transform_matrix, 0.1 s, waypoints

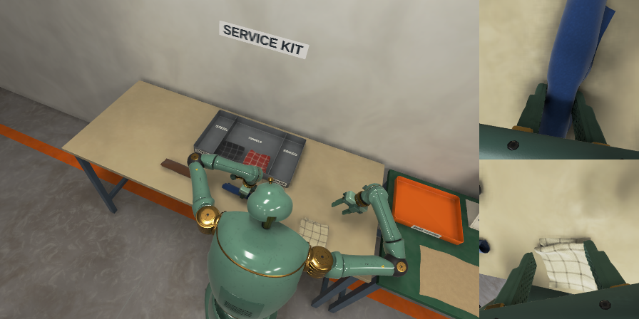R 454 -303 132, -2 44 -90, -3 -90 -44, 59. L 411 168 29, 2 16 -99, 100 -9 0, 31. Base. Camera -341 -5 1287, 60 17 -78, 35 -93 7
right matrix: 0.999 -0.030 -0.016 0.454 -0.020 -0.900 0.436 -0.303 -0.028 -0.435 -0.900 0.132; gripper: 0.059
left matrix: 0.086 0.996 0.016 0.411 0.984 -0.087 0.158 0.168 0.159 0.002 -0.987 0.029; gripper: 0.031
base: 0.000 0.000 0.000

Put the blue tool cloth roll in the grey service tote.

right matrix: 0.999 -0.029 -0.016 0.454 -0.020 -0.904 0.428 -0.303 -0.026 -0.427 -0.904 0.133
left matrix: 0.137 0.990 0.024 0.411 0.978 -0.139 0.157 0.164 0.159 0.002 -0.987 0.032; gripper: 0.022
